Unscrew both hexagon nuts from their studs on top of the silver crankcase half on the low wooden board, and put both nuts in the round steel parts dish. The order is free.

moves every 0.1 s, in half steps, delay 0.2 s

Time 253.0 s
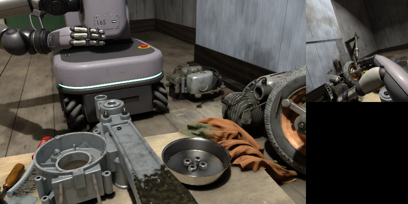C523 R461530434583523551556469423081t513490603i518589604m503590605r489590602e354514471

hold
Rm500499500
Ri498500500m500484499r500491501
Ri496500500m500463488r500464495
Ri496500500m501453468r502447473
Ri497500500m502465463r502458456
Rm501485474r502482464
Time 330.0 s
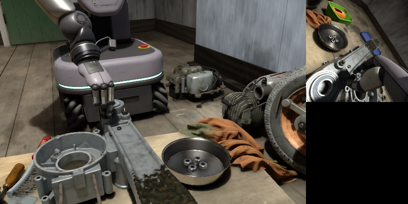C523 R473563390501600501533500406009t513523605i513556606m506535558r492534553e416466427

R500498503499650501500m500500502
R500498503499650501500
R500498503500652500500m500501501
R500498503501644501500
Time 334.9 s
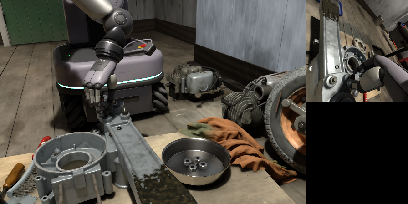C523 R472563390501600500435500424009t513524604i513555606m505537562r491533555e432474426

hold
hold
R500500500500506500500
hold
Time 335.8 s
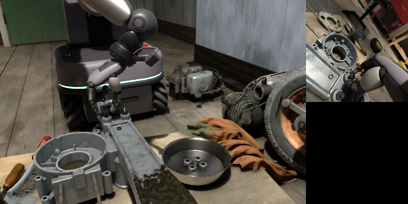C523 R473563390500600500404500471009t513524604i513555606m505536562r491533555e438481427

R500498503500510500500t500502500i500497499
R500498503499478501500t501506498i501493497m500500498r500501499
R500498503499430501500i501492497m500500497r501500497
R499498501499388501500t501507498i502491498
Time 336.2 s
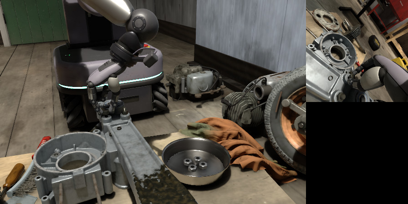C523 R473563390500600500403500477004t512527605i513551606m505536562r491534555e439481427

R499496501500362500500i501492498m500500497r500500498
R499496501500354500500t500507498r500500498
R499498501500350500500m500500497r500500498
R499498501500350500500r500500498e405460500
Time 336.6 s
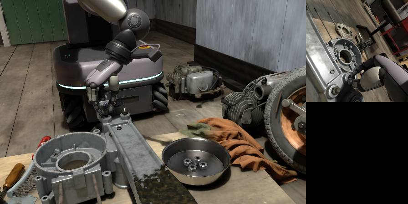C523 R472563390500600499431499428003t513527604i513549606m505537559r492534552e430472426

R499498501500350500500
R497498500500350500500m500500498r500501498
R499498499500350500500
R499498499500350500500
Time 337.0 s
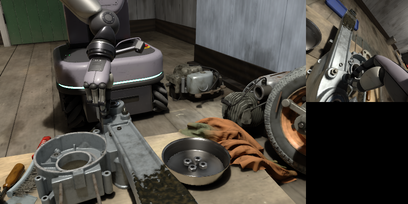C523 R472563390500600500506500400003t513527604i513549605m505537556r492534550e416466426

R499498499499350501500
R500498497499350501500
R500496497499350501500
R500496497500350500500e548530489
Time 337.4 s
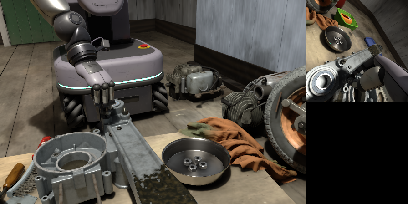C523 R473563390500600500578500437003t513528604i513549606m505537555r492535548e412463428

R500498497501350501500
R501498499501370501500
R500498500500404500500
R500498500500468500500t499503499i501496499
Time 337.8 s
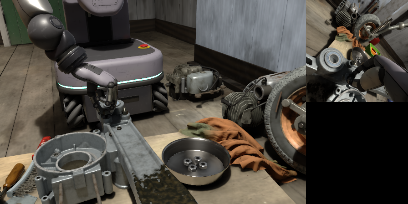C523 R473563390500600500599500515003t514528604i513550606m505537555r492535548e420469426

R499498501500542500500t500499500i500499500
R499498501500602500500t500498500i500501500
R499498501500636500500t500497500i500502499
R499498501500648500500t500497500i499502499
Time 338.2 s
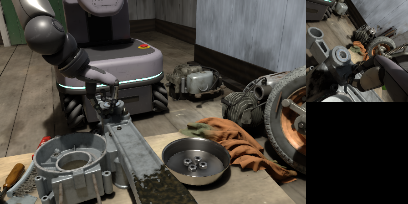C523 R473563390500600500596500529004t514528604i513551606m505537555r492535548e419469426

R499496501500652500500
R499496501500652500500i500501500e462498504
R497498503500652500500i500502500m500500501r500500501
R496500504501652501500m500500502r500499503
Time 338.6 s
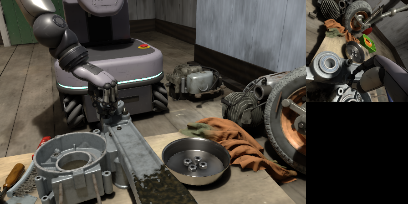C523 R473563390500600500588500452008t513524604i513553605m505537555r492535548e412463428

R497498503500652503500i500501500r500499504
R499498501499650501500m500500502r500499504
R499498501497650503500t499500500m500500502r500500504
R500498500499650501500
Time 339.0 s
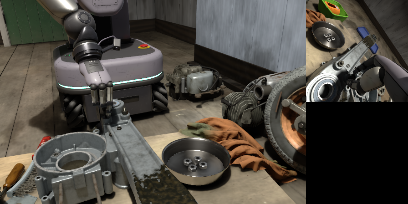C523 R473563390501600501523501403009t513524604i513555605m505537556r492534552e416467426

R500498500499652501500m500500502
R500498503499652501500m500500502r500500501
R500498503501652501500
R500498506501626501500m500500502
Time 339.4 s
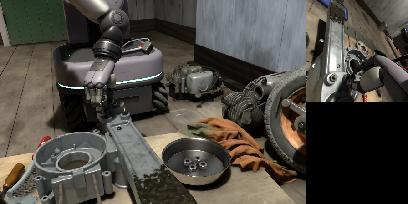C523 R473563390501600500443500418009t513524604i513555605m505536559r492534555e430473426

R501498504501580501500
Rm500500502
R500498500500512500500m500500502
hold
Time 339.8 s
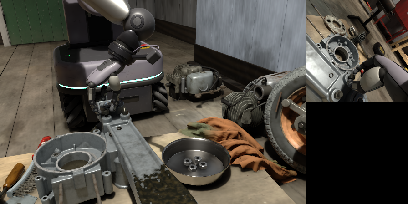C523 R473563390500600500405500468009t513524604i513555605m505536561r492534555e438480427

hold
R500498500500510500500t500503500i500496500
R500498500499516501500t500504500
Ri500495500
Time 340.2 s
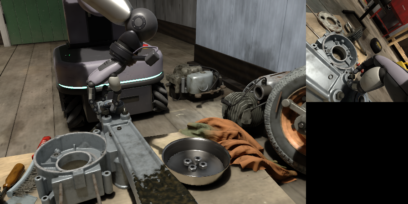C523 R473563390500600500404500471009t513524604i513555605m506536562r492534555e438480427

R499498501500498500500t500504500i500496500
R499498501500454500500t500502499i500497499e472482494
R497498503500408500500t501506498i501494497m500500498r500500498
R497498503500372500500i501494498m500500497
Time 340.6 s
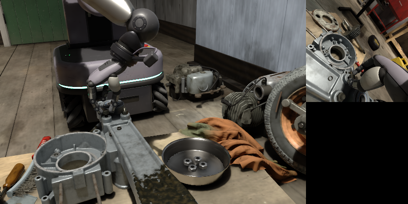C523 R473563390500600500403500476004t513527604i513551606m506536562r492534555e438481427

R497498503500356500500t500507498i501494498r500500497
R499498501500352500500m500500497
R499498501500350500500i501495499m500500497r500500498
R499498501500350500500r500500498
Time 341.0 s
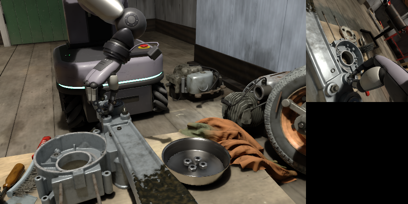C523 R472563390500600500438500421003t514527604i513549605m506536560r492534553e427472426

R499498501500348500500m500500497r500500498
R497498500499348501500
R499498499499348501500t499507498m500500498r500501498
R499498499499350501500
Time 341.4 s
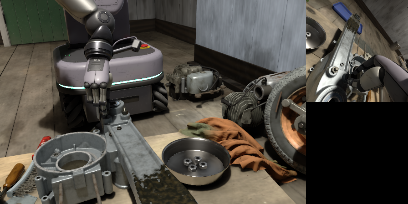C523 R472563390500600500516500401003t514528604i513550605m506537556r492534550e414466427

R500498497500350500500
R500498497500350500500
R500498497500348500500e548518492
R500498497500348500500
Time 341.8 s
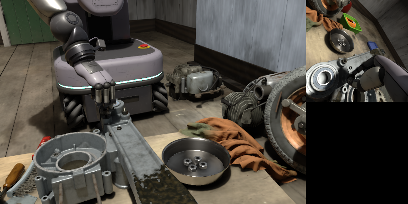C523 R473563390500600500583500445003t514528604i513550605m506537555r492535549e412463428

R500498497499354501500
R499498499499386501500
R500498500499432501500t499505499i500496499m500501499r500501499
R500498500500506500500t499501500i500498500m500501500r500501500
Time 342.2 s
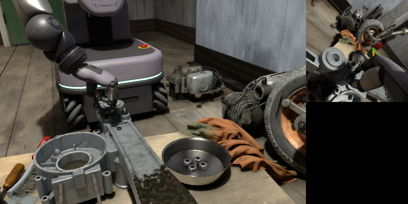C523 R473563390501600500597500523003t514528604i513550605m506537555r492535549e421470426

R500498500500574500500t500498500i500499500m500499500r500499500
R499498501500622500500t500497500i500501500m500499501r500499501
R499498501500644500500t500497500i500502499
R497498503501650499500
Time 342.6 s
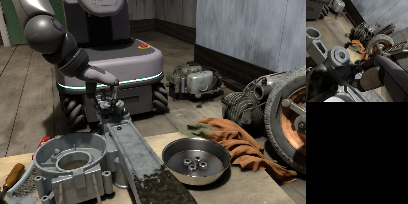C523 R473563390500600499598500521004t513527604i513551606m506537555r492535549e418467426

R497498503501652499500e450492507
R497498503500652500500
R497498503500650503500
R496498501500650503500t500501500i500501500m500500502r500500501e526530489
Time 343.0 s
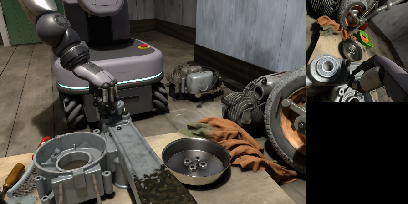C523 R473563390501600500582499442008t513524604i513553605m506536555r492535549e410464428

R497498500499650501500t499500500m500499503r500499504
R497498500499652501500m500499503r500499505
R499498501499652501500m500499503
R499498501499652501500r500500503
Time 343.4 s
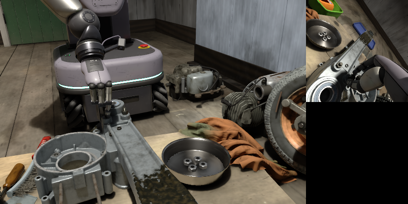C523 R473563390501600501513500401007t513525604i513554605m506536557r492534552e417468426

R500498503499650501500m500500502
R500498503500650503500
R500498503501642501500
R501498504501604501500m499501501
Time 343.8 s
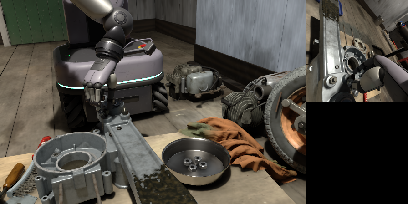C523 R472563390501600500435500424008t512524604i513554605m506535560r492533555e431475426

R501498504500560500500
Rm500501501
Rm500501501
Rm500501501
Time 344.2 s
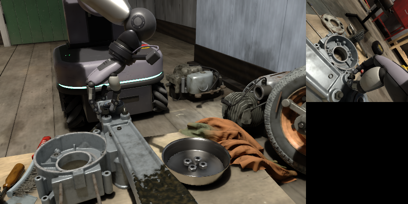C523 R473563390500600500405500470008t512524604i513554605m505536561r492534555e437481426

hold
R500498500500504500500t500504500i500497500
R500498500500514500500
R500500500500516500500t500504500i500496500
R500500500500510500500t501500500i500499500
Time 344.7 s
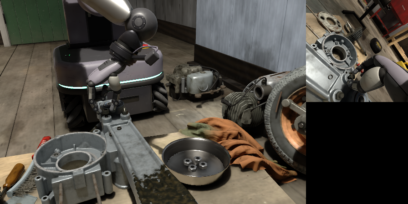C523 R473563390500600500404500472006t513526604i513553605m505537562r492534555e438481427

R499500501500478500500t500504499i500497499m500500499r500500499
R497498503500430500500t501506498i501495498m500500497r500500497
R497498503499388501500e444452491
R497496503499362501500t500507498i501495498m500500497
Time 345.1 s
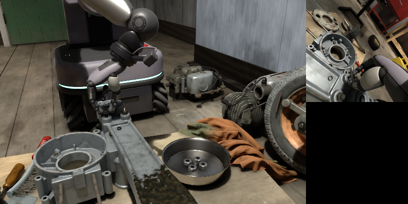C523 R473563390500600500404500472004t513528604i513551605m505537562r492534555e437480426

R499498501500352500500i500496499m500500497r500500498
R499496501500350500500t499507498r500500498
R499498501500350500500m500500497r500500498
R497498500500350500500r500500498
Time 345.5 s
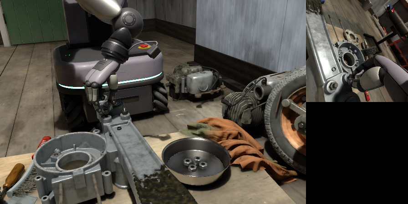C523 R472563390500600500447500415003t513528604i513550604m505537558r492534552e425472425

R499498499499350501500i501495499m500500498r500501498e408476509
R499498499499348501500
R499498499499348501500
R500498497500348500500
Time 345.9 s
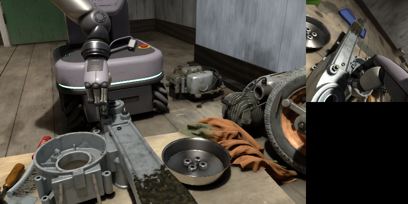C523 R472563390500600500526500403003t513528604i513550605m505537555r492534549e411467427

R499496496500350500500r500501499
R500496497500350500500
R500496497500350500500
R500498497499348501500e568548487
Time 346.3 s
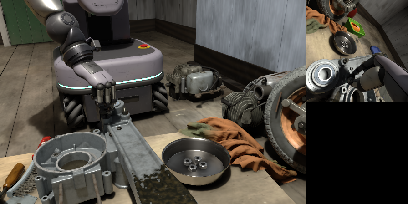C523 R473563390500600500589500454003t513528604i513550605m505537555r492535548e414463428

R500498497499368501500
R500498500499404501500
R500498500500468500500t499503499i500497499
R500498500500542500500t500499500i500499500
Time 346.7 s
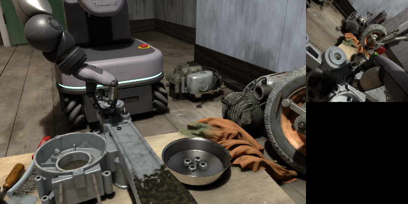C523 R473563390500600499595500531003t513529604i513551605m505537555r492535548e423470426

R500498503500600500500t500498500i500501500
R499498501500636500500t500497500i500502500
R499498501501648499500
R497496503501652499500
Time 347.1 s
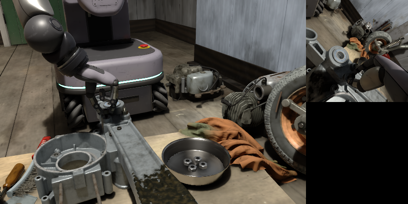C523 R473563390500600499599500512005t513527604i513552605m505537555r492535548e418465427

R497498503500652500500e442514501
R497498503501650501500
R497498503500650503500
R496496501499650501500m500500502r500499502e538534488
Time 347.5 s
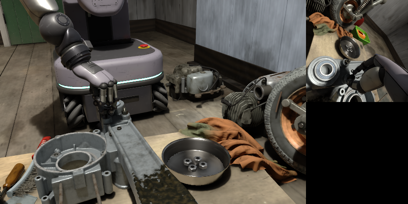C523 R473563390501600500575499434008t513525604i513553605m505537555r492535548e409465427

R499498501499652501500i500501500m500500504r500499504
R499498501499652501500t500499501r500499505
R500498500499652501500m500501503r500499505
R499498501499652501500t500499500m500501503
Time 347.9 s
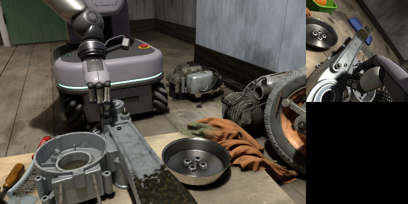C523 R473563390501600501502501400008t513525604i513554605m505537557r492534551e417470426

R499498501499650501500m500500502
R500498503501650501500m500500502
R501498504501626501500r500500501
R501498504501582501500m500500501
